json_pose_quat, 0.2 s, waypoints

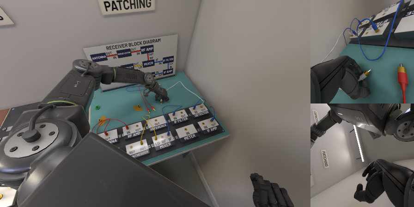R 277 -187 1086, 91 42 8, -24 35 91, 12, tips 14 22 90, 14 57 91, 5 36 63, -8 34 55, -18 33 50. L 548 222 850, 0 0 -100, -40 92 0, 12, tips 15 -22 91, 14 -57 92, 5 -37 62, -8 -34 55, -18 -33 50. Base. Head 29 53. Camera 117 36 1448, 53 29 -80, 48 -88 0
{"right": {"position": [0.277, -0.187, 1.086], "rotation": [0.520, 0.235, 0.636, 0.520], "gripper": 0.012, "thumb": [0.014, 0.022, 0.090], "index": [0.014, 0.057, 0.091], "middle": [0.005, 0.036, 0.063], "ring": [-0.008, 0.034, 0.055], "little": [-0.018, 0.033, 0.050]}, "left": {"position": [0.548, 0.222, 0.850], "rotation": [0.002, -0.204, 0.979, 0.000], "gripper": 0.012, "thumb": [0.015, -0.022, 0.091], "index": [0.014, -0.057, 0.092], "middle": [0.005, -0.037, 0.062], "ring": [-0.008, -0.034, 0.055], "little": [-0.018, -0.033, 0.050]}, "base": [0.000, 0.000, 0.000], "head": [0.498, 0.926]}

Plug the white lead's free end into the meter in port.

{"right": {"thumb": [0.014, 0.021, 0.091], "little": [-0.018, 0.033, 0.049]}, "left": {"position": [0.548, 0.222, 0.849], "gripper": 0.005, "thumb": [0.015, -0.027, 0.091], "index": [0.015, -0.052, 0.092], "little": [-0.018, -0.033, 0.049]}}
